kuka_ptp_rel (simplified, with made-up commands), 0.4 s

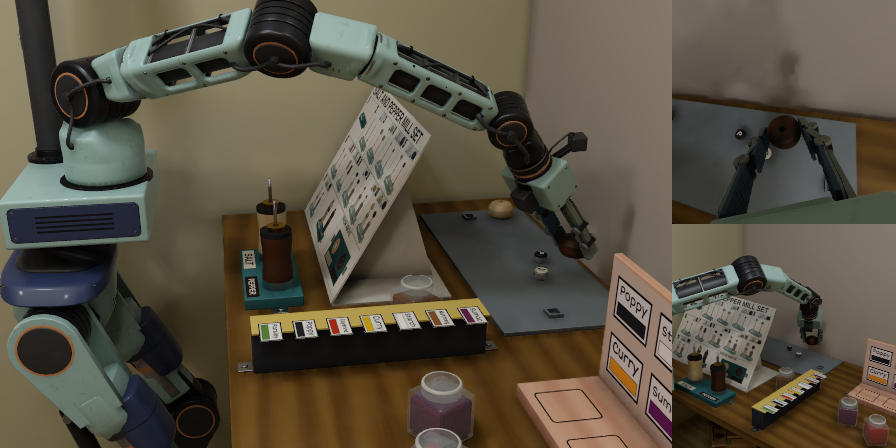R joints 39 69 42 62 -22 32 -38, 792 -143 95, 54 23 -81, 40 -91 1, 51. Torso joints 374. Base. Camera 235 -1287 599, 13 92 -36, 99 -14 -1

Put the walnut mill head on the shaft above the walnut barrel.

PTP_REL {A1 9.41, A2 -10.72, A3 7.29, A4 13.48, A5 0.38, A6 2.88, A7 -1.91}
GRIP(45.2)
